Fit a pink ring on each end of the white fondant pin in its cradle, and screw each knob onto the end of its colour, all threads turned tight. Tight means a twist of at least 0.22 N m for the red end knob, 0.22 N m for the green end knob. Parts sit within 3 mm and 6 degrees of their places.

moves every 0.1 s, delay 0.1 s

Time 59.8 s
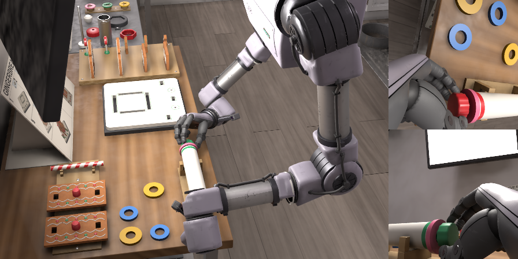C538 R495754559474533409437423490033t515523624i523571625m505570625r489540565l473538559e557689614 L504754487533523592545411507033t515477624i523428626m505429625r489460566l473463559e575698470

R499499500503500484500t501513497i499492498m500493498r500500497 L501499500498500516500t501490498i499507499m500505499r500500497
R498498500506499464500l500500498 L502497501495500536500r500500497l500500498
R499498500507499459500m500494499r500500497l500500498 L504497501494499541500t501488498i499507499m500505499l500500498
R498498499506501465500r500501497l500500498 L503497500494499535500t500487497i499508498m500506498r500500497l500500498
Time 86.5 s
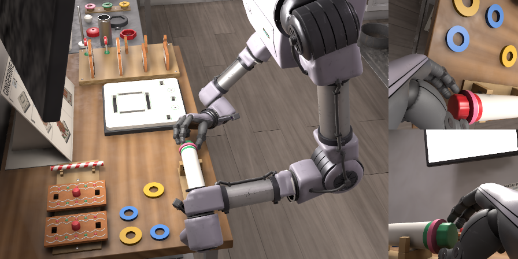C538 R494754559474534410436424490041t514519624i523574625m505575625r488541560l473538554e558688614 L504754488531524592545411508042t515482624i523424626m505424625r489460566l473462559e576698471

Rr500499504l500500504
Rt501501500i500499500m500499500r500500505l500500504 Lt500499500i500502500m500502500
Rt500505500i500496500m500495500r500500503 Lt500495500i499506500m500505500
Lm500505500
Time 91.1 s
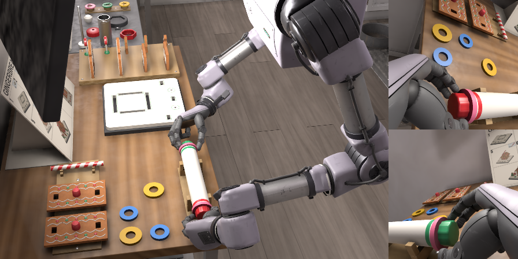C538 R495754558497549413407468485043t515518624i523576625m505575625r488541559l473539554e568679622 L504753488514543589584446513042t515482624i523424625m505424625r489459562l473462556e592693472

R503503500493500542500r500500503l500499503 L497503499507501458500
R501501499495500529500 L497501499504501471500
R501500499497499512500r500499503l500500502
R502500500r500499503l500500502
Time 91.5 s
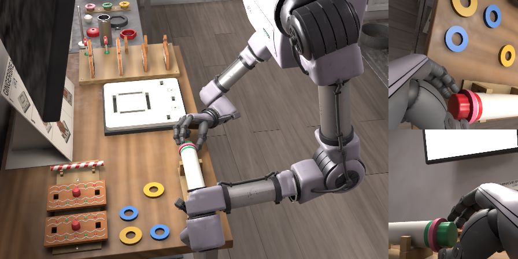C538 R494754559474535410435425490043t515518624i523576625m505575625r489541562l473538557e558688614 L504754488532524592547412507043t515482624i523424625m505424625r489460566l473463559e576698471

Rl500500502
Rt500501500i500499500m500499500r500500502 L499500500500500500500t500499500i500501500m500502500
Rt500504500i500495500m500495500l500500501 Lt500495500i500505500m500505500
Lm500505500
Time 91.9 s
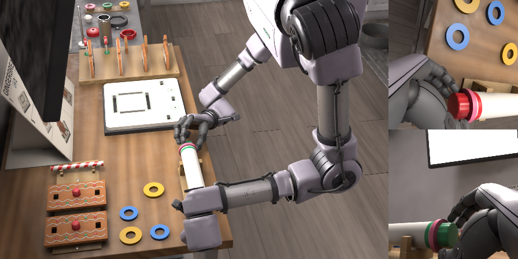C538 R495754559474533409436423490043t515518624i523576625m505575625r489540565l473538559e557689613 L504754488533524592545411507043t515482624i523424625m505424625r489460566l473463560e575698472

Rt500504500i500495500m500495500 Li500505500m500505500
Rt500503500i500501500m500501500 Lt500497500i500504500
Rt500503500i500501500m500501500 Lt500501500i500501500m500501500
Rt501503500i500498500m500497499 Lt500495499i500502499m500503499r500500499l500500499
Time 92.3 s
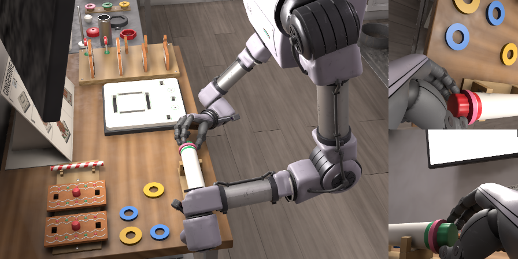C538 R495754559474533409436423490035t515522624i523572625m505572626r489540566l473538559e557689613 L504754489533523592545411507034t515478624i523428626m505429626r489460566l473463560e575698472

Rt501508498i499494499m500493498r500500497l500500498 Lt501490498i500505499m500505498r500500497l500500498
R500500500500500498500t501512497i499492498m500491497 L500499500500500502500t501486497i499507498m500507497l500500497
R499499499503500480500m500492498r500500497l500500497 L502498500497500519500r500500497
R498498499507499461500t501513497i499493499r500500497 L504497500494500538500i499509499m500508498r500500497l500500498
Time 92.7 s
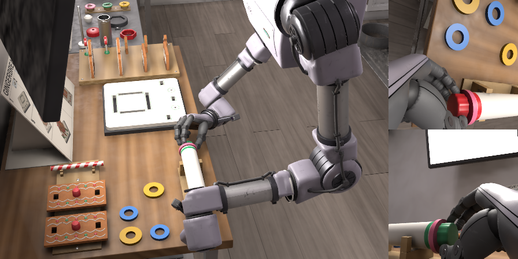C538 R495754558475533409436424490032t515524624i523571625m505571625r489540564l473538558e558689614 L504754489532524592546412507032t515477624i523428625m505430625r489460564l473462558e575698472

R499498500507500460500l500500498 L505498501494500540500i499508499m500507498l500500498
R497498500506501466500t501512498i499492499r500500497l500500498 L503498500495500535500r500500497l500500498
R498499499505501472500m500492498r500501497l500500498 L503499500496500529500l500500498
R498500499505500473500 L503499500496499528500t500487497r500499497l500499498
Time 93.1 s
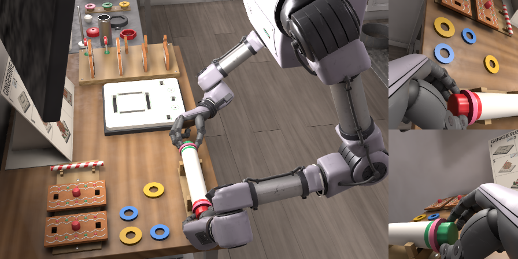C538 R495753558498548412406469485032t515525624i523572625m505571625r489540561l473538555e567679623 L504753488515544589584448512032t516477624i523429626m505431625r489460560l473462555e592693472

R497500499505500473500t501512497r500501497l500501498 L503499501496499528500
R497500499505501473500 L504500501496500528500
R497500499505501472500 L504500501496500528500t499487497r500499498l500499498
R497501499505500471500m500494498r500501499l500501498 L504501501497500528500
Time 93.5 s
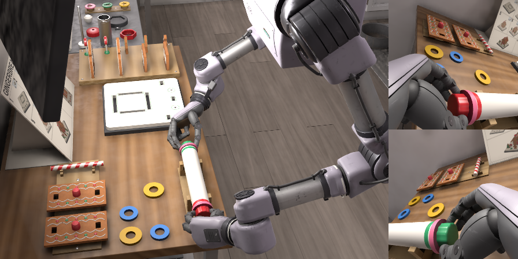C538 R494753558518550416402509484032t515524624i523571625m505570625r488541557l473539553e571678621 L505753489495551586598487514032t516477624i523429626m505431625r488459558l473462553e601688468

R497501499506500468500 L504501501496500532500
R497502499507500466500 L504502501495500534500
R498503499507499463500 L504503501495500536500
R498503499506499460500 L504503501495501540500
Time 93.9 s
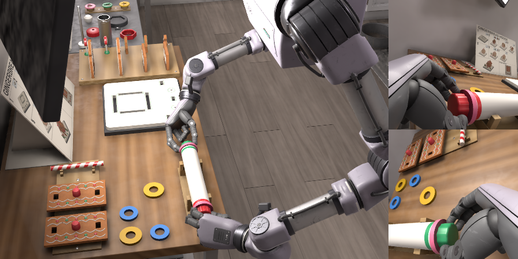C538 R494753558543542420420558488032t514524624i523570625m505570625r488542556l472540551e565685615 L505753489468548582591538513032t516476624i523428626m505430625r488458556l472461551e600688458

R498504499506499459500 L503503500494500542500
R499502499505499473500 L501502500496500528500
R500501499502499488500 L500501499
L501501500500501502500
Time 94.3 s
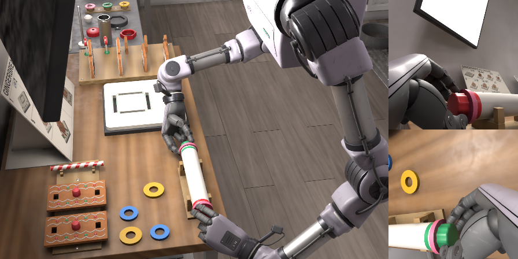C538 R493753558557525422453588493032t514524624i523570625m505570625r488542556l472540551e555691610 L505754489448534579565575510032t516476624i523428626m505430625r488458556l472461551e590693457

R501500500
R501500500500499500500
Rt501511498i500495499m500495499r500501500l500501500 Lt499491498i500507498m500506498r500499500l500499500
R500500500500500501500t500504500i500498500m500498500r500501500 L500500500500500499500t500497499i500503499m500502499
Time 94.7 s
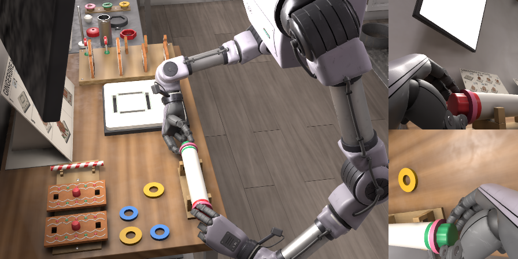C538 R493754558559523422455589493032t514524624i523570625m505570625r488543556l472540551e554691610 L505754489448533579563577510032t516476624i523428626m505430625r488458556l472461551e589693457

R500500500500500502500t500499500i500501500m500501500r500499500l500499500 L500500500500500497500t500501500i500499500m500499500r500501500l500501500
R501499500499500506500r500499500l500499500 L500500499501501491500r500501500l500501500
R502499500498500512500t500499500i500501500 L500499500502501484500t500501500i500499500m500499500
R502498500496500519500t500499500i500501500m500501500 L500498501504500475500t500501500i500499500
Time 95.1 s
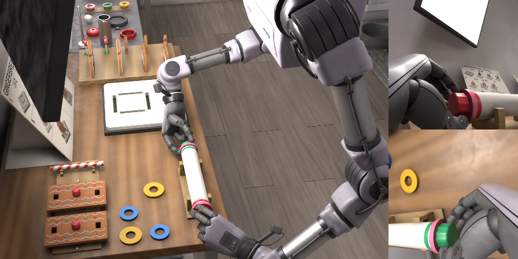C538 R493753558556528422446584492035t514522624i523572625m505571625r488542556l472539551e557690611 L505754489454538580573567511035t516477624i523427626m505428626r488458556l473461551e593691457

R502498500495500526500t500497500i500502500m500503500 L498498501505500466500t500503500i500497500m500498500
R502498500495500529500t500497500i500503500m500504500 L497498500505500463500i500495500m500497499
R503498499496500527500t500497500i500504500 L496499500505500465500i500495500
R502498499496500527500 L495498500505499465500m500499500
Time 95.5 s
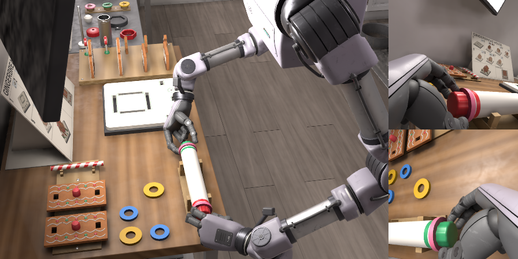C538 R494753558545541420422561487041t514519624i523574625m505575625r488542556l472539551e564686614 L506754489474549583595528513040t516480624i523424625m505425625r488458556l473461551e601687459

R503498499495501529500 L495498499505499463500
R503499499494500530500 L495500499504500461500
R504500500494500529500i500499500r500499504l500499503 L495501499504500461500t500501500i500501500r500501503l500501503
R502500501495500528500r500499505l500499504 L495502499505500462500i500502500r500501505l500501505
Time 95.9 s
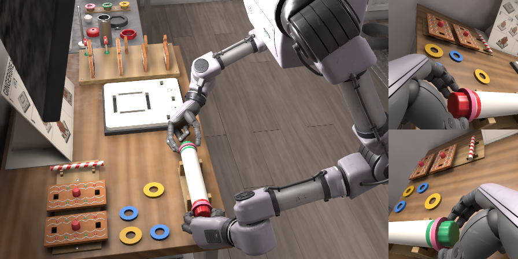C538 R494753558525550417404521484043t514518624i523577625m505576625r488542556l472539551e572680618 L505753489501549587595473514042t515480624i523421625m505424626r488458556l473461551e600689468

R504501500495501528500l500499504 L497502499505500463500t500502501r500502506l500501506
R503501500495500528500 L497502499505501463500i500502500r500501506l500500505
R501500501496500523500 L497502500504501469500r500500505l500500503
R499499501498500513500 L498501499502501482500
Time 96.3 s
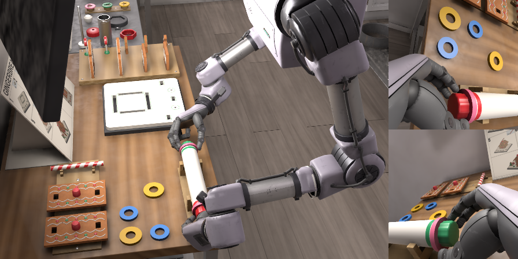C538 R495754558503551414403480485043t514518624i523576625m505576625r488541561l473538555e570678623 L504754488524535591568427510043t515482625i523423625m505424626r489460563l473462558e587695472

R500499500499500504500r500499502l500500502 Lr500500502
Rt501500500r500499504l500500503 Ll500500501
Rr500499504
Rt501503500i500497500m500497500r500500503l500499502 Lt500497500i500503500m500503500
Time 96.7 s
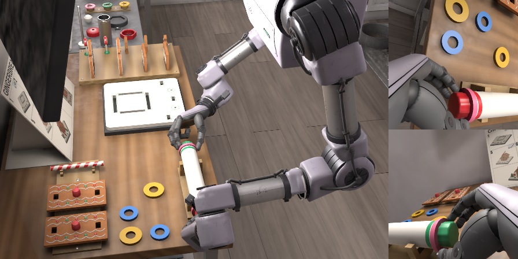C538 R495753558499550413405473485043t515518624i523576625m505576625r489540564l473538558e568678623 L504754488527531591561421509043t515482625i523424625m505424626r489460566l473462559e581697472

Rt500505500i500495500m500495500 Lt500494500i500505500m500505500
Rm500495500r500500501 Li500505500m500506500
Rt500504500i500499500m500495500 Lt500495500i500505500m500505500
Rt500501500i500499500m500499500 Lt500496499i500502500m500502499l500500499
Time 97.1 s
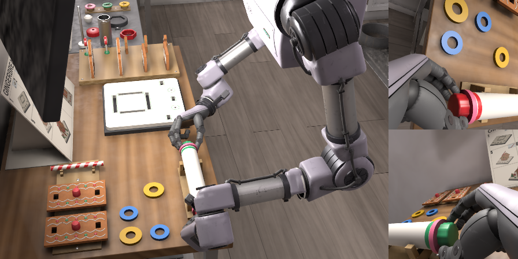C538 R495753558500550413405473485035t515522624i523572625m505571626r489540566l473537559e568678623 L504754488528531591561421509034t515478625i523428626m505429626r489460566l473462560e581697472

Rt500506499i500497500m500497499r500500499l500501499 Lt500490498i500504499m500504498r500500497l500500497
Rt501512498i500494499m500494498r500500497l500500497 Lt501485496i499507498m500506497
Rt501513497i499493498m500493497 Lr500500497
R500500500500500496500t501514497i499491498m500491497r500500497l500500498 L500500500499500504500t501485496i499508498m500507498r500500497l500500498
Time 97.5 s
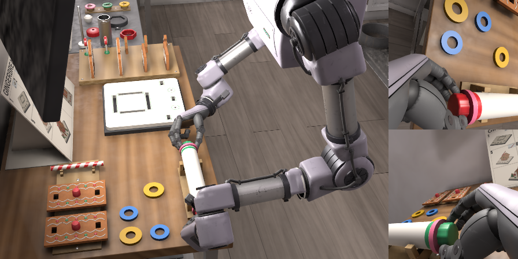C538 R495753558500550413405473485033t515524624i523572626m505571625r489540564l473538557e568678623 L504754488528531591561421509032t515476624i523429625m505430625r489460563l473462557e581697472

R500500499502499485500r500500497l500500498 L501499500498500515500t501486497i499509498l500500498
R499500499504499476500m500492498l500500498 L502498500496500524500r500500497l500500498
R498500499505500473500r500500497l500500498 L504498500496500527500r500500497l500500498
R497500499505500471500 L504499501496500529500
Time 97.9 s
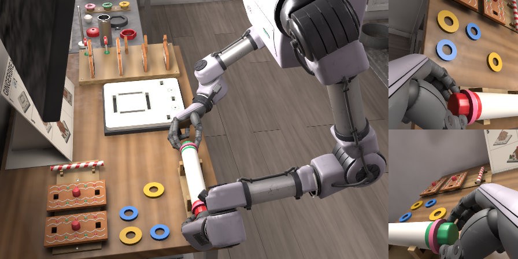C538 R494753558516551415401503483032t515524624i523572625m505570625r489540560l473537554e571678621 L504753488517542589581443512031t515476624i523429625m505430625r489460559l473462554e590693472

R497500499506500467500r500501497l500501498 L504499501495500533500r500499497l500499498
R497501499507501465500 L504499501495500536500
R497502500507501464500 L504499501495500536500
R497502500506500465500r500501498l500501499 L505500502496499535500r500499499l500499498
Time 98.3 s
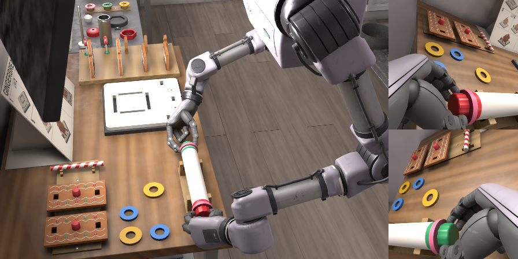C538 R494753558536545418412545486032t514524624i523571625m505570625r488541558l473538553e570681617 L505753489497551586598484513031t515476624i523429625m505430625r488459557l473461553e599689469

R497502499506499465500 L505501502496499535500
R498502499505499474500 L503501500496499526500
R500501500503499488500t503514497r500501500l500501499 L501500499498500512500
R501500500
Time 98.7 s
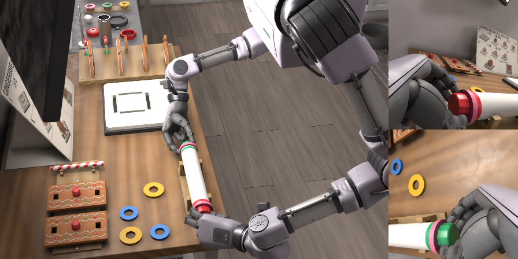C538 R493753558553532421438578491032t514524624i523571625m505570625r488542556l472539552e560688612 L505753489474550583596526514031t515476624i523429625m505430625r488458556l472460551e603687461

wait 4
L501500499
hold
hold
Rm500493498 Lt501487497r500499500l500499500
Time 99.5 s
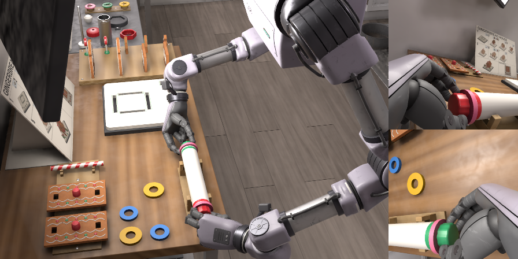C538 R494753558553532422439579491032t515524624i523571625m505570625r488543556l472540551e559689612 L505753489474550583595526514031t515476624i523429625m505430625r488458556l472460551e602687460

R501500500499500501500t501507499i500496499m500497499 L500500499500500499500t500494499i500504499m500503499
R501500500499500503500t500499500i500501500m500499500 L500500499500500497500t500501500i500499500m500500501r500501500l500501500
R501499500499500508500m500501500 L499500500501500491500m500499500r500501500l500501500
R501499500498500514500i500501500 L499499500503500484500
R502499501496500522500t500499500i500501500m500501500 L498499501504500475500t500501500i500499500m500499499
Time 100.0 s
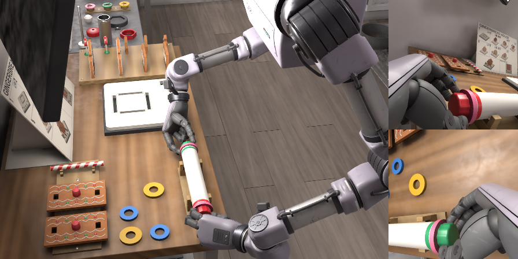C538 R494753558551534421435575490035t515522625i523572625m505571626r488543556l472540551e561688612 L505753489477550583597520514034t515478624i523428625m505429626r488458556l472461551e603687461

R503498501495500530500t500499500i500502500m500502500 L496500500505500467500t500501500i500498500m500498500
R504498501494501534500t500495500i500505500m500505500r500500501l500500501 L495500500505500462500t500504500i500495500m500496500
R504498500493501536500t500496500m500505499r500499505l500499504 L495501499505500460500i501494500
R504499500494501535500r500499505l501498505 L495501499505500460500i500496500m500498500
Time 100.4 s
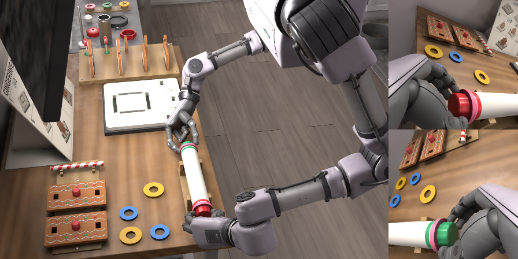C538 R494753558535546419411542485039t515521625i523575625m505574626r488543556l472540551e570682616 L505753489500549587596475514038t515479624i523426625m505427625r488458556l472461551e599689469

R503501501495501531500m500501500r500499505l501498506 L496501499505500464500i500499500r500500501l500500501
R503501500495500527500m500499500r500499505 L497501499504501469500i500502500r500501505l500501504
R502500501497500522500i500499500r500499504l500500503 L498501500503501476500r500501507l500502506
R499499501498501512500r500499503 L498500500502501487500r500502506
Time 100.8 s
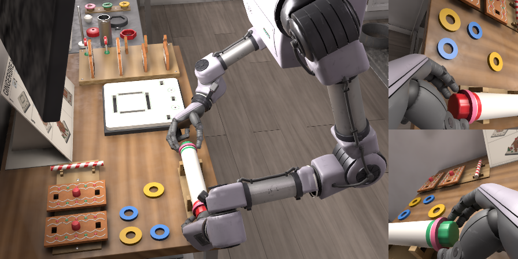C538 R495753558509551415402492484045t515518624i523578625m505576625r489541564l473538558e570677623 L504753488525534591566426510043t515482624i523423625m505425625r488459559l473461553e583696472

Rl500500501 Li500501500r500500505l500501504
Ri500499500 L500500500r500500503l500500503
hold
Lr500500501
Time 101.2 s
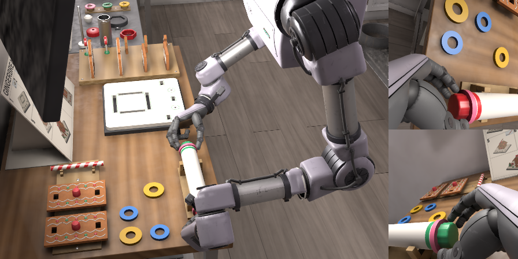C538 R494753558505551414402485485044t515518624i523577625m505576625r489540566l473538559e570678623 L504753488527532591561421509042t515482624i523424625m505425625r489460565l473463558e582696472

hold
L500500501
hold
hold
hold
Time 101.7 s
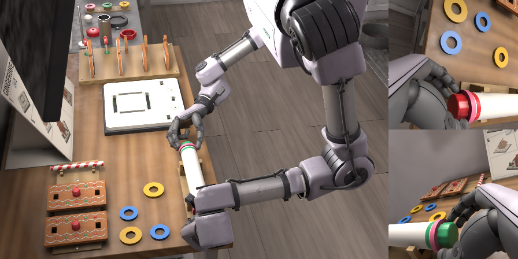C538 R494753558505551414402485485044t515518624i523576625m505576625r489540566l473538559e569678623 L504753489528532591561421509042t515482624i523424625m505425625r489460566l473462559e581697472

Rt500503500i500497500m500497500 Lt500497500i500503500m500503500
Rt500505500i500495500m500495500 Lt500495500i500505500m500505500
Rt500505500i500495500 Lt500495500m500505500
Rt500505500i500495500m500495500 Lt500495500i500505500m500504500
Rt500501500i500499500m500499500 Lt500498500i500501500m500501500
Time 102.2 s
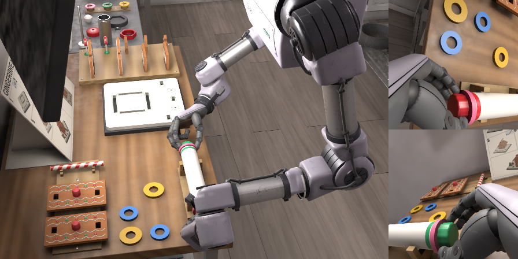C538 R494753558505550414402485485036t515522625i523572626m505572625r489540566l473538559e569678623 L504753489528532591561421509035t515478624i523427625m505428625r489460566l473462559e581697472

Rt500506498i500497499m500498499r500500499l500500499 Lt500494499i500502500m500503499r500500499l500500499
Rt501512497i500494498m500495498r500500497l500500497 Lt501489497i500504499m500505498r500500497l500500497
Rt501513497m500494498 Lt501488497i500505499m500506498
R500501500501499495500t501513497i499492498m500493498r500500497 L500500501499500505500t501489498i499507499m500507498r500500497
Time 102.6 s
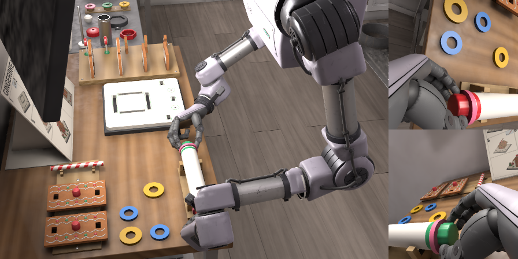C538 R494753558505550414402485485033t515524624i523572625m505571625r489540564l473538557e569678623 L504753489528532591561421509033t515477624i523428625m505429625r489460564l473462557e581697472

R500501500503499484500r500500497l500500498 L501499501497500516500t501490498m500506498r500500497l500500498
R499500499504500476500l500500498 L502499501496500524500t500490498l500500498
R498500499505500473500i499491499r500500497l500500498 L504499501496500528500t500488497m500507498r500500497l500500498
R496501499506500467500r500501497l500501498 L504499501496500533500t500486497i499507498l500499498
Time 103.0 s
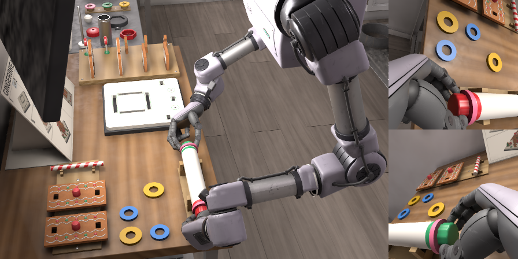C538 R494753558519550416402511484032t515524624i523572625m505570625r489540560l473538555e571678621 L504753489518541589579439512032t516477624i523429626m505430625r489460561l473462555e588694473

R496502499507500462500 L505499502495500538500m500507498r500499497l500499498
R496502499507500461500r500501498l500501498 L505499502494500539500i499508498l500499498
R497503499507500461500 L505500502494500539500r500499498l500499498
R497503499506499466500 L504501501495500534500
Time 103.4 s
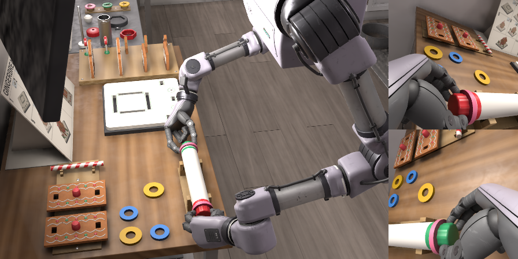C538 R494753558544540420422561488032t515524624i523571626m505570625r488541557l473539553e567684615 L505753489493552585599491514032t516476624i523429625m505430625r488459557l473461552e600688469

R499501499504499480500m500495499r500501499l500501499 L503501500498499519500
L501500500500499507500t499486497r500499499l500499499
hold
hold
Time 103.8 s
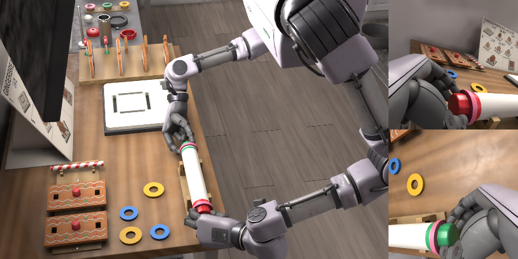C538 R493753558552532421439579491032t514523624i523571626m505570625r488542556l472540552e560689612 L505753489479551584598515515031t516476624i523429625m505430625r488458556l472460551e603686463

R501500500499499501500t502510498i500495499m500496499 L500500500500501499500t499490498i500505499m500505498
R501500500499499503500t500503500i500498500m500499500 L500500500500501497500t500497500i500502500m500502500
R502500500498499509500t500499500i500501500m500501500 L499500500501500493500t500501500i500499500m500499500
R502499500497500516500 L499501500503500488500
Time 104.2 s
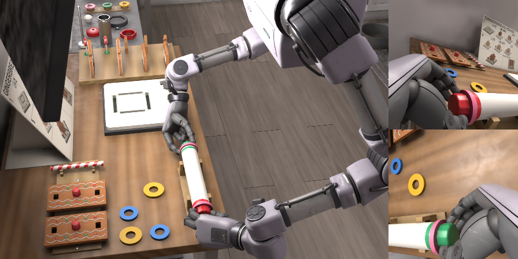C538 R493753558552533421436576490033t515522624i523571626m505570625r488542556l472540552e560688612 L505753489482551584598512514033t516477624i523429625m505429626r488458556l472460551e603687463

R504499501491503525500t499499500i500501500m500501500 L498501499509499480500i500498500m500499500
R505500501484506532500i500501500m500501500 L497502498515499474500t500501500i500498500m500499500
R505501503482507533500t500497500i500504500m500504500 L497502499517498474500t501503500i500496500m500497500
R503501503483506528500t500497500i500504500 L498502498515496478500t501504500i500496500m500497500
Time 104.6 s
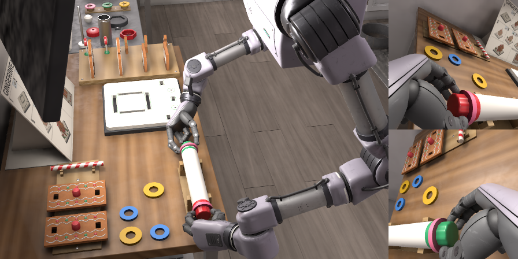C538 R495754558530536412409538484038t514521624i523575626m505573625r488542556l472540551e568681620 L505753489497538593595474514037t516479624i523426625m505427626r488458556l472460551e598689464

R502502503484504525500m500503500 L499502498514495481500m500497500r500501501l500501501
R501502502485503527500i500501500m500501500r500500501 L499502498513496479500t499501500i500500501r500501505l500501504
R500501502488502534500r500498505l500499504 L498502498509498474500i500501500r500501505l500501504
R500499502492501536500t501499500i500499500r500499505 L498501499505500472500t499500500i500501500r500501506l500501505
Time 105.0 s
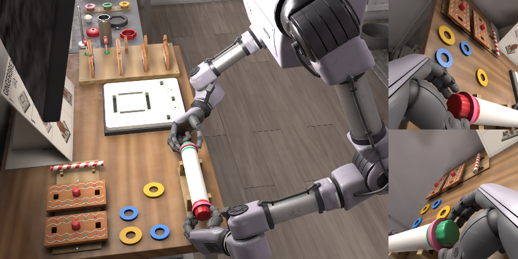C538 R495754558516527405401500484043t514519624i523577626m505576625r488542557l472540552e564682622 L504754488500522598583446512042t516482624i523424626m505425626r488459559l473461553e596691463

R499498502496501523500r500499506l500499505 L498500500502500482500r500501505l500501504
Rr500499505l500499504 Lr500501504l500501504
Rr500499504 L501500500r500500503
Rl500499502
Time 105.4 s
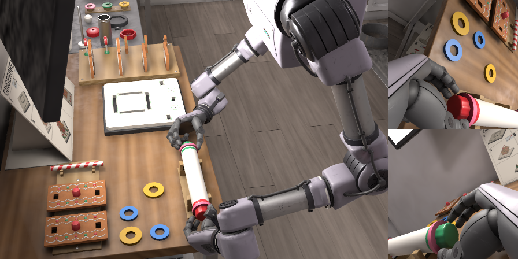C538 R495754559507525404405473486043t515518624i523576626m505576625r489540565l473538558e559685619 L504754488504519598570429511042t515482624i523425625m505425626r489460565l473462559e592693464

Rt500502500i500497499m500498500r500500501 Lt500498500i500502500m500503500r500500501l500500501
Rt500505500i499493499m500494500l500500501 Lt500494500i499506500m500506500
Rt500509500i499490500m500491500 Lt500491500i499509500m500509500
Rt500511500i499489500m500490500 Lt500489500i499510500m500511500
